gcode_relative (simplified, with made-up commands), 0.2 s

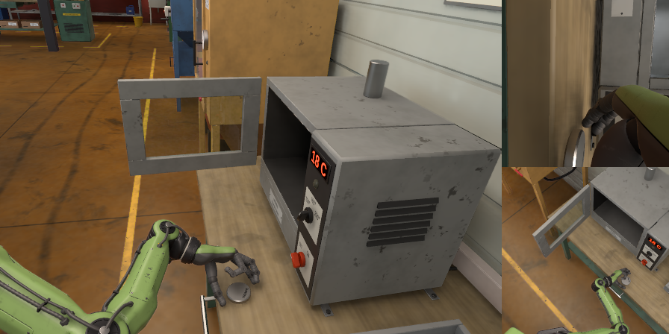R 393 -608 16, -34 -74 -57, 87 -48 11, 82, tips 15 -2 125, 23 95 125, 6 95 125, -10 40 66. Camera -162 -827 684, 82 30 -48, 37 -93 5

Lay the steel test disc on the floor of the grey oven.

G91 G1 X0.0 Y0.0 Z0.0 A0.0 B0.0 C0.0 S78.0
M100 (thumb) -0.2 3.4 0.0
M100 (index) 0.0 -4.5 0.0
M100 (middle) 0.1 -4.6 -0.6
